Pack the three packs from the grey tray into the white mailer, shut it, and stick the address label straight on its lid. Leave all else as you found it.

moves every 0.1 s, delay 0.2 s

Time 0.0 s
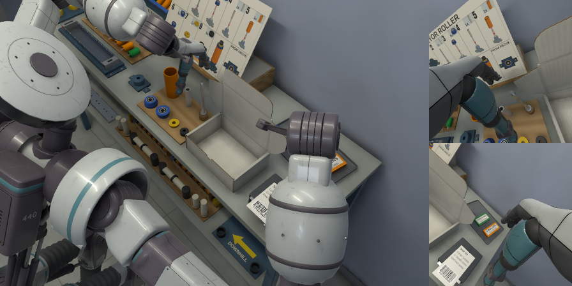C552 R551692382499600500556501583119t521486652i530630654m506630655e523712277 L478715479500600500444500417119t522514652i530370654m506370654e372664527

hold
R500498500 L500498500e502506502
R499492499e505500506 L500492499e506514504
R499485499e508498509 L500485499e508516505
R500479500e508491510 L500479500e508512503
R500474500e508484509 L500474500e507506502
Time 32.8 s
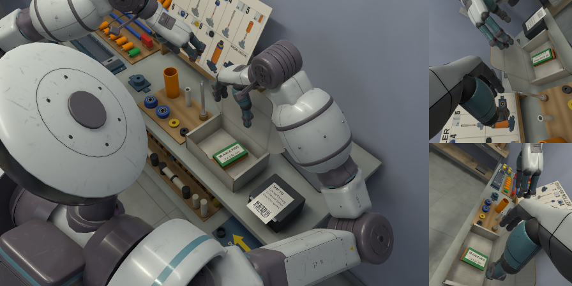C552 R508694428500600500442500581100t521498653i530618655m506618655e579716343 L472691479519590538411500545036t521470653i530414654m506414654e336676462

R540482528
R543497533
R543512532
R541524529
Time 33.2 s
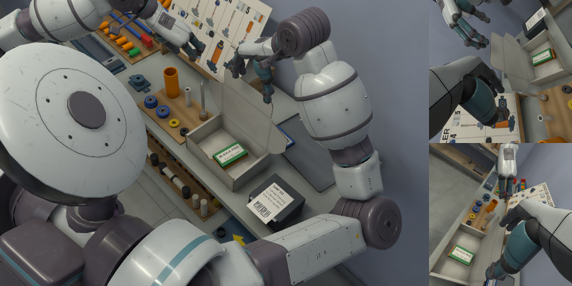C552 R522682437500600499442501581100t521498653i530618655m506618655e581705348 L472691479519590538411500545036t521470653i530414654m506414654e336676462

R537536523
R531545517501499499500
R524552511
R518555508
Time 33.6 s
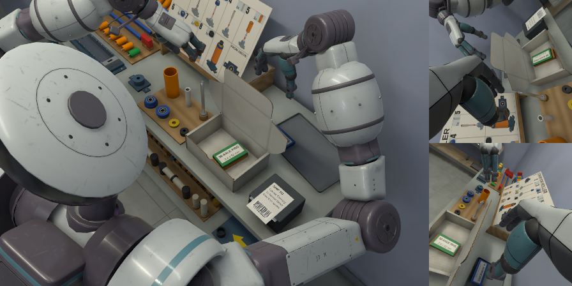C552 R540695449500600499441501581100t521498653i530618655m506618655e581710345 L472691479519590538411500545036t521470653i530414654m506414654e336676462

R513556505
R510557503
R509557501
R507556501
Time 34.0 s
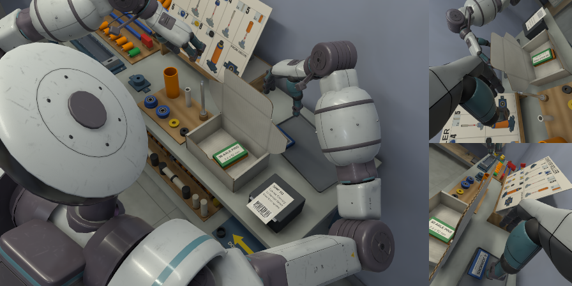C552 R546719451500600499441500581100t521498653i530618655m506618655e579721338 L472691479519590538411500545036t521470653i530414654m506414654e336676462

R506554501
R505551501
R505540500
R504527500
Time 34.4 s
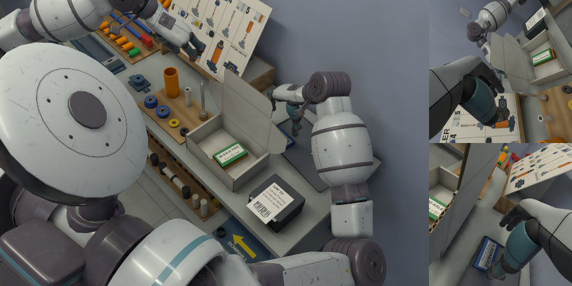C552 R549740452500600500441500581100t521498653i530618655m506618655e577729332 L472691479519590538411500545036t521470653i530414654m506414654e336676462

R502513500
hold
hold
hold
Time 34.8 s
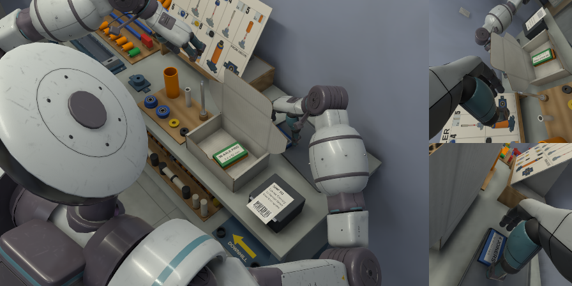C552 R550750452500600500441500581100t521498653i530618655m506618655e575735328 L472691479519590538411500545036t521470653i530414654m506414654e336676462

R500506500
R500512500
R500514500
R501512500
R503507496
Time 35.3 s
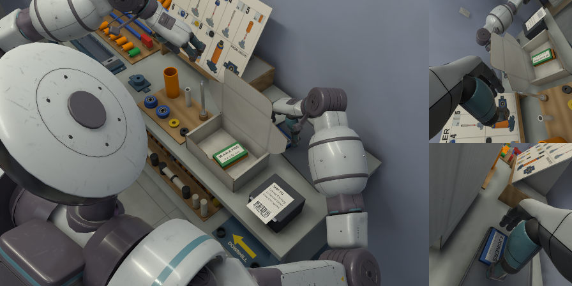C552 R550753452500600500441500581100t521498653i530618655m506618655e574736327 L472691479519590538411500545036t521470653i530414654m506414654e336676462

R505503492
R507500490
R507500490
R507500491
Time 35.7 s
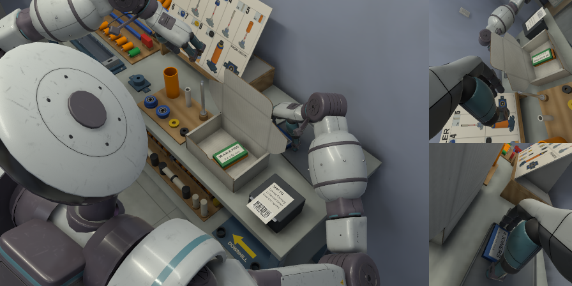C552 R551755450500600500441500581100t521498653i530618655m506618655e575737325 L472691479519590538411500545036t521470653i530414654m506414654e336676462

R506501492
R503506496
R500510500i499500500
R499508501
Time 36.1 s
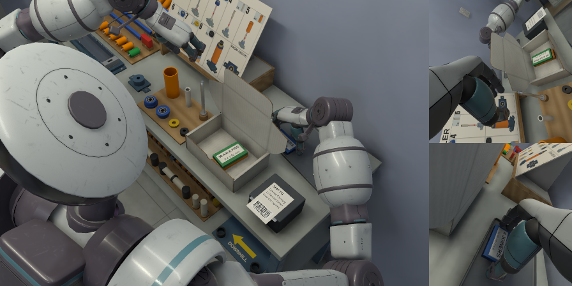C552 R554755446500600500441500581100t521498653i530618655m506618655e576737321 L472691479519590538411500545036t521470653i530414654m506414654e336676462

hold
hold
Rt500504500i500497500m500497500
Rt500508500i500494500m500493500
Rt500510500i500491500m500490500
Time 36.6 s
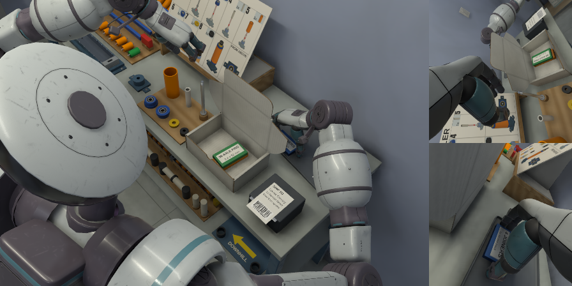C552 R554758446500600500441500581100t521498653i529618655m506618655e575738321 L472691479519590538411500545036t521470653i530414654m506414654e336676462

Rt500505500i500490500m500490500
Rt500501500i501500500m499500500
Rt500505500i501500500m500501500
Rt500510501i500499501m500501500
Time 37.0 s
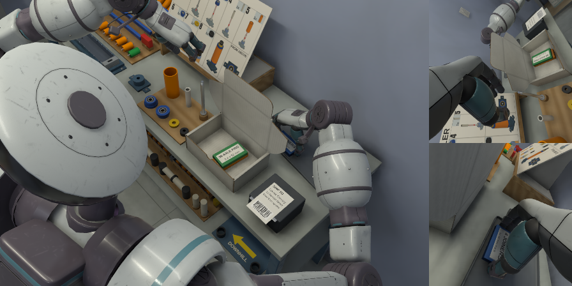C552 R554758446500600500441500581087t521503653i529610655m506611655e575738321 L472691479519590538411500545036t521470653i530414654m506414654e336676462

Rt500511501i500495501m500498500
hold
Ri500493500m500496500
hold
Rt501509500
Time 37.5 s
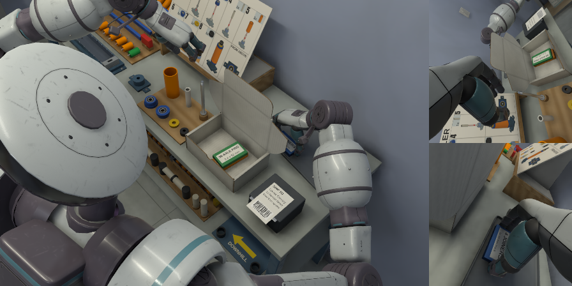C552 R554758446500600500441500581086t521506654i530612655m506612654e575738321 L472691479519590538411500545036t521470653i530414654m506414654e336676462

Rt501510500
R500495500
R500484500
R499470501
R497459501
R495452501
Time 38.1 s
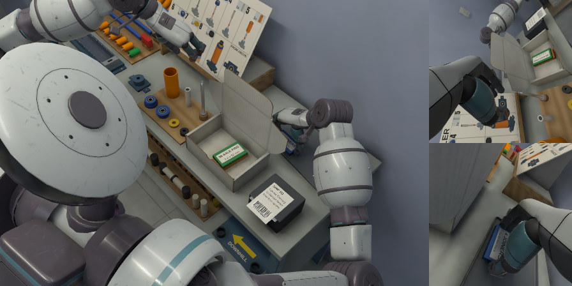C552 R554755446500600500441500581086t522506653i530611655m506612654e576737321 L472691479519590538411500545036t521470653i530414654m506414654e336676462

R494448501
R493447501
R493447500e509474517
R493446500
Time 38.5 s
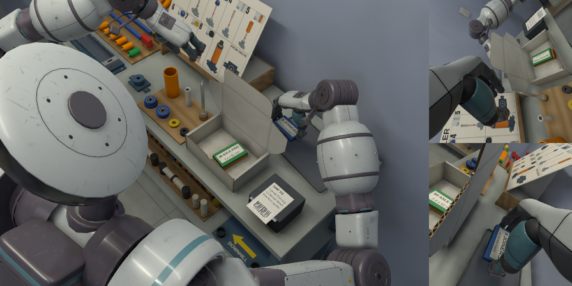C552 R552736446500600500441500581086t522506653i530611655m506612654e579729327 L472691479519590538411500545036t521470653i530414654m506414654e336676462

R492446500
R490447500
R487447498
R483448495
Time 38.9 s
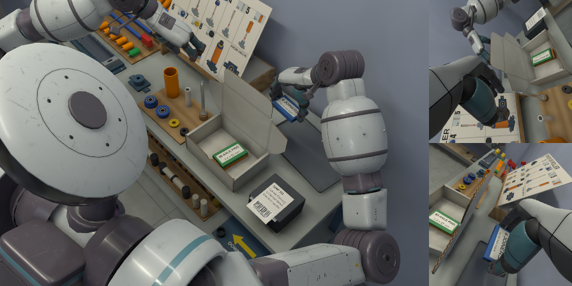C552 R549713446501600500441500581086t522506653i530611655m506612654e582718335 L472691479519590538411500545036t521470653i530414654m506414654e336676463

R478451493
R473457489
R467463484
R462472478500501500500
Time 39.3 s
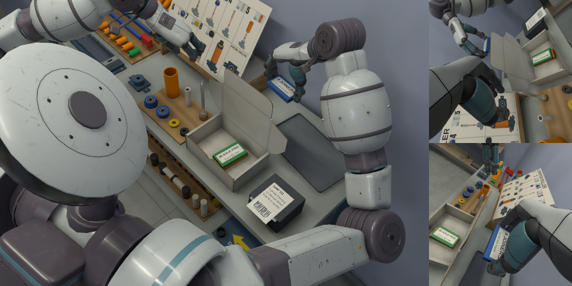C552 R541689444501600500441500581086t522506653i530611655m506612654e583705344 L472691479519590538411500545036t521470653i530414654m506414654e336676462

R459481474e502491502
R458494471e508488490
R458507471e508494486
R463523477e503510488
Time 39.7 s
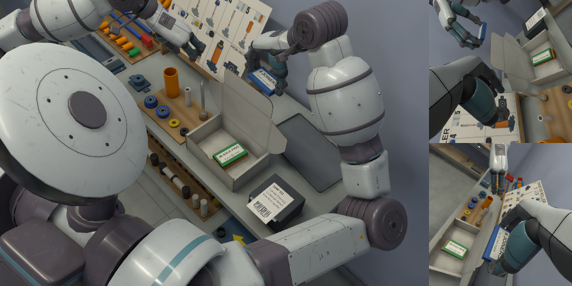C552 R527678436501600500442501582086t522506653i530611655m506612654e583702346 L472691479519590538411500545036t521470653i530414654m506414654e336676462

R470539488
R478548499
R485551506
R490552509
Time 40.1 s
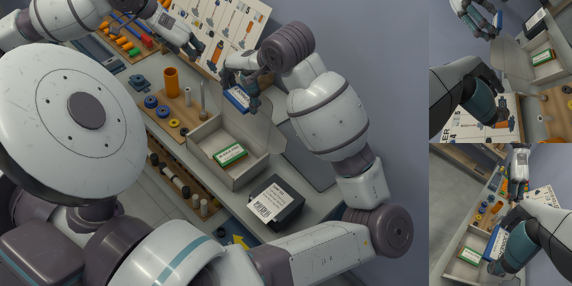C552 R511687426502600500442501582086t522506653i530611655m506612654e585704342 L472691479519590538411500545036t521470653i530414654m506414654e336676462

R493553509
R495553509
R497553508
R499552507
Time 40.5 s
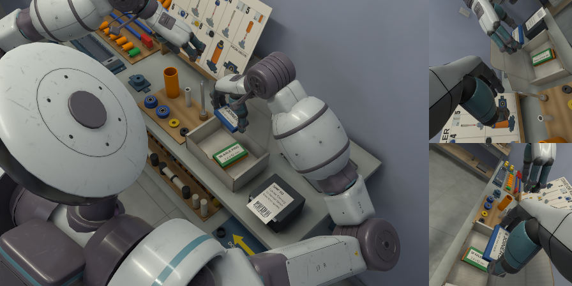C552 R505709429501600499442501581086t522506653i530611655m506612654e581718338 L472691479519590538411500545036t521470653i530414654m506414654e336676462

R501551504
R502543502
R501531501
R500517501
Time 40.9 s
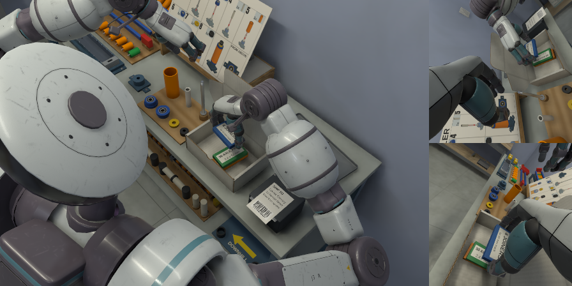C552 R505732432501600499442501581086t522506653i530611655m506612654e578729330 L472691479519590538411500545036t521470653i530414654m506414654e336676462

R500507500
hold
hold
R501508500
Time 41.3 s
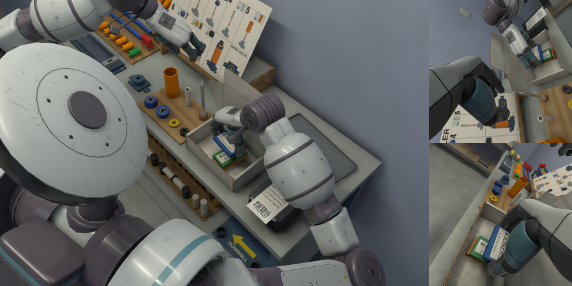C552 R505741433501600500442500581086t522506653i530611655m506612654e576734326 L472691479519590538411500545036t521470653i530414654m506414654e336676462

R501517501
R500519501
R500516500
R501513500
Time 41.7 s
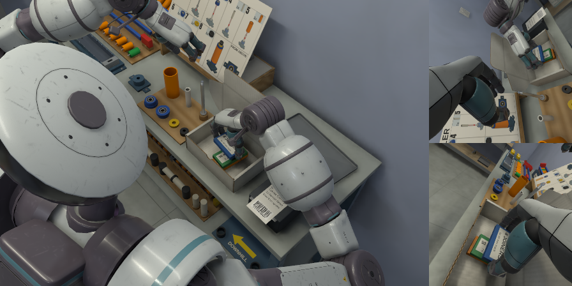C552 R505745433500600500442500581086t522506653i530611655m506612654e575736324 L472691479519590538411500545036t521470653i530414654m506414654e336676462

R501511500
R500506500
hold
Rt500509500i499494500m501496500
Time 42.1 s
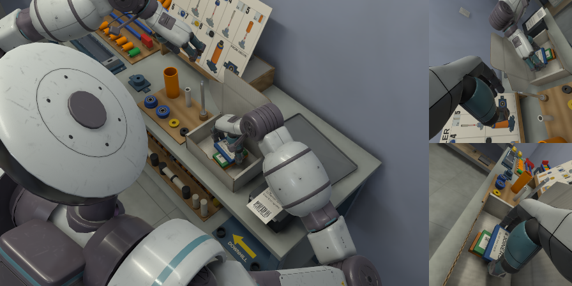C552 R505750433500600500442500581086t522506653i530611655m506612654e575738323 L472691479519590538411500545036t521470653i530414654m506414654e336676462

hold
R500500500
hold
hold
hold
R500500500
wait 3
Rm500497500
Rt500504500i500497500m500499500
Rt500499500i500501500m501500500
Rm500501500
Ri500501500m500501500
Rt500499500i500501500m500501500
Rt500499500i500502500m500502500
Rt500496500i500504500m500504500
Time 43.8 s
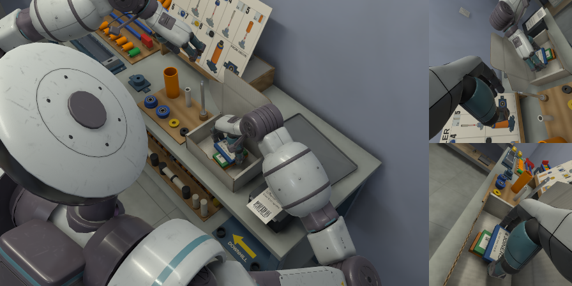C552 R505750433501600500442500581090t521503653i530613654m507613654e575738323 L472691479519590538411500545036t521470653i530414654m506414654e336676462

hold
Ri500502500m500502500
Rm499500500
R500495500
R500486500
R498474499
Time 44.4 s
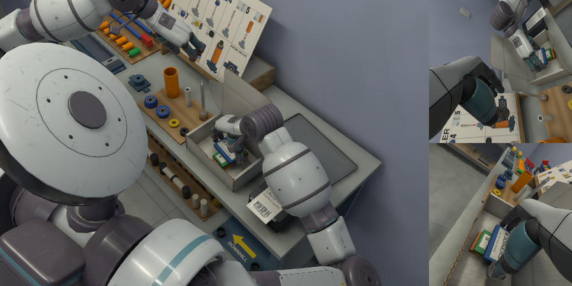C552 R505750433501600500442500581097t521500653i530617655m507617654e575738323 L472691479519590538411500545036t521470653i530414654m506414654e336676462

R495464496
R492460493
R490460492
R491467493
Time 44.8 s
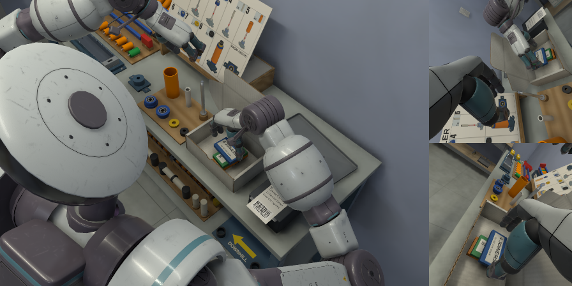C552 R504738432501600500442500582097t521500653i530617655m506616654e577732328 L472691479519590538411500545036t521470653i530414654m506414654e336676462

R493476494
R497487497
R499495499
hold
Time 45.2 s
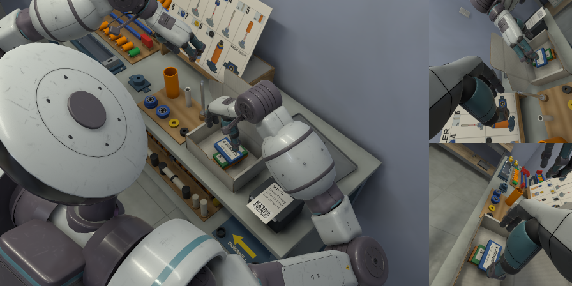C552 R501726429501600500442500581097t521500653i530617655m506616654e578728332 L472691479519590538411500545036t521470653i530414654m506414654e336676462

hold
hold
B498502499
B494506496
B489512492
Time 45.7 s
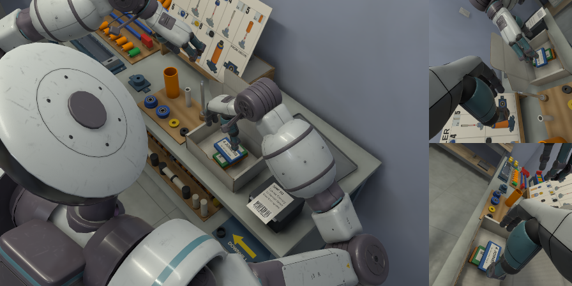C552 R501725429501600500442500581097t521500653i530617655m506616654e578727333 L472691479519590538411500545036t521470653i530414654m506414654e336676462

R498499499500500500500 B483518488
B478523485
B473528482
B470532480
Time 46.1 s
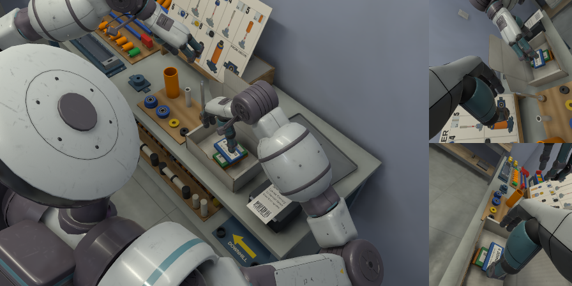C552 R496725426500600500444500583097t521500653i530617655m506616654e569728326 L469691477520591537412500548036t521470653i530414654m506414654e331676464

B468535478
B466536477
B466537476
B466537476
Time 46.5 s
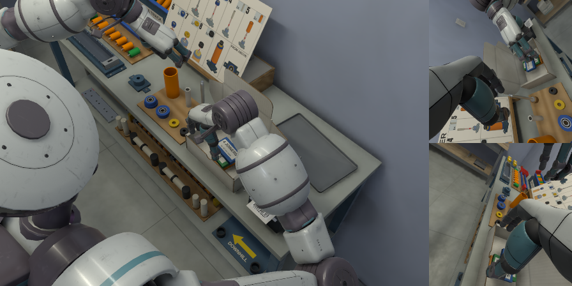C552 R484725419500600500449500586097t521500653i530617655m506616654e550728315 L460691472523590536415500553036t521470653i530414654m506414654e321676468

B467535477
B469533479
B473530481
B477525484
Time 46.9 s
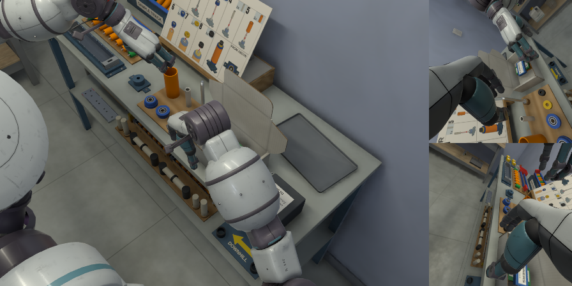C552 R472725413500600500455500589097t521500653i530617655m506616654e534728307 L451691467525590535419500558036t521470653i530414654m506414654e314676471

B481520487
B486514491
R502500500 B492508494
hold
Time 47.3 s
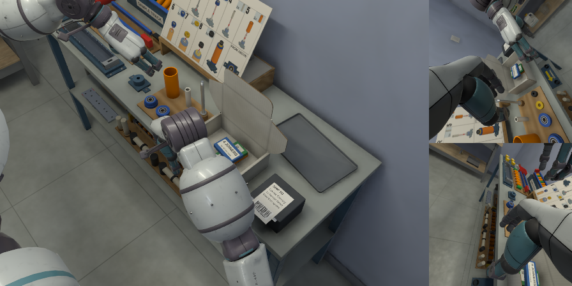C552 R460725409501600500460500591097t521500653i530617655m506616654e516727299 L443691464527590533422500562036t521470653i530414654m506414654e306676476

hold
hold
hold
hold
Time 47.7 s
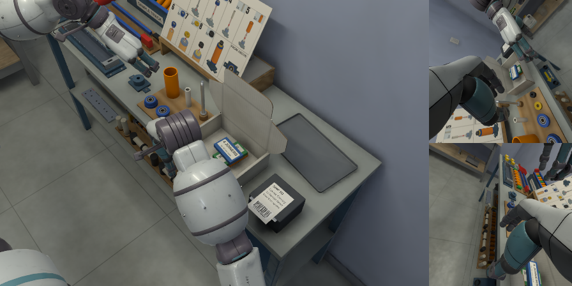C552 R460725409500600500460500592097t521500653i530617655m506616654e515727299 L443691464527590533422500563036t521470653i530414654m506414654e305676476

R506496498501496499500t500502500i500499500m500499500 L501500499500503500500
R514493496503492498500t500505500i500495500m500496500 L506502498500507500500
R523489494504487498500t500508500i500492500m500492500 L511503497500511500500
R528487492505484498500t500510500i500490500m500490500 L513504496500514500500
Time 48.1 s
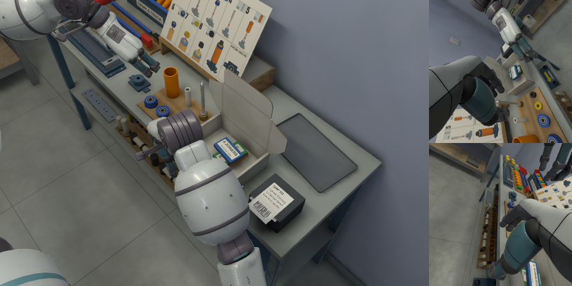C552 R461723408501600501457500590095t521501653i530616654m506616654e516726297 L443691464528590532424500565036t521470653i530414654m506414654e307677476

R532484491505483497500t500511500i500490500m500489500 L513504496500516500500
R531484491505482497500t500512500i500489500m500489500 L513504495500516500500
R531484492505482497500t500511500i500489500m500489500 L514504496500516500500
R531484492505482497500t500510500i500489500m500489500 L515505496500516500500
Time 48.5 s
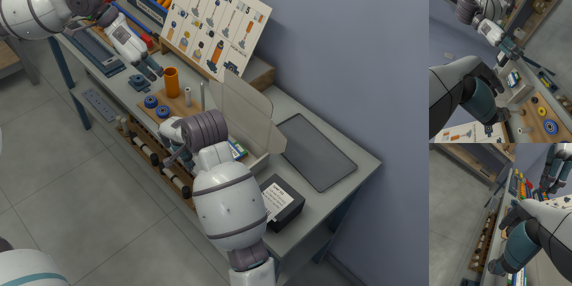C552 R474718405504599509437495577072t521512653i530604654m506604655e519722290 L448693462534590526440500580036t521470653i530414654m506414654e315680478

R532485491505482497500t500509500i500489500m500489500 L514505496500516501500e525504504
R532485491505482497500t500509500i500495500m500495500 L514504497500516501500e526502504
R531486493505482497500t500502500i500495500m500495500 L515503498500517500500
R531487495505482496500t500502500i500497500m500497500 L515504499500517500500
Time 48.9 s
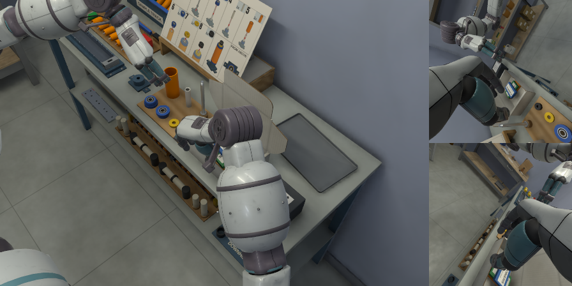C552 R485712402504598518420493560049t522523653i530592655m506592655e520720288 L454695460539591518458500591036t521470653i530414654m506414654e322682480

R531488498505482496500t500498500i501500500m500499500 L515504501500516500500
R532489499505482497500t500504500i500498500m500499500 L516505502501516500500
R538490503505482497500t500501500i500499500 L522505505501516500500
R545491507505482496500i500499500e504482518 L529506508500516501500
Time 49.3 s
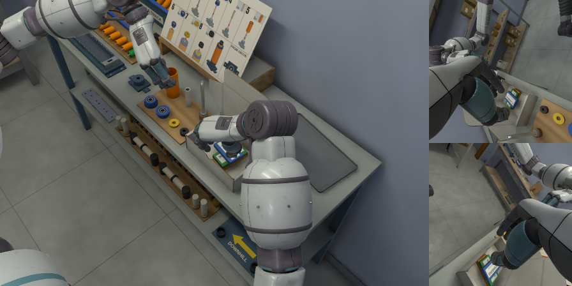C552 R499706400503596528407492535040t522527653i530587655m506587655e522716289 L460696459542590508481500598036t521470653i530414654m506414654e335684481

R550495514505483496500t500503500i500497500m500498500e509468516 L535507514500516501500
R551497519505483496500t500501500i500499500m500499500e511458516 L539507519501516500500
R550500521504484496500t500503500i500498500e510456520 L538507522501514500500
R546499521504486496500t499500500i500501500e506460524 L534504521501513500500
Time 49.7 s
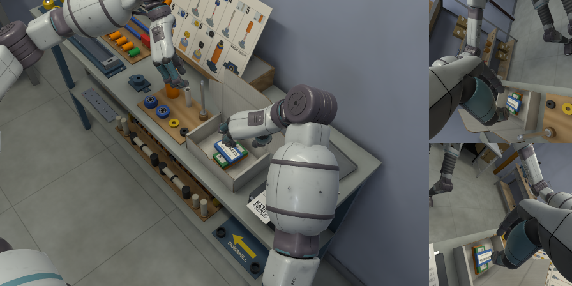C552 R520702405497593537400494505036t522529653i530585655m506586655e525704297 L474699464542590496509501600036t521470653i530414654m506414654e360686479

R536500517503489497500e503468521 L525504517501510500500
R524499512503492497500t500499500e502475515 L517502511502506500500
R511500506e501486506 L508501505
R503499502
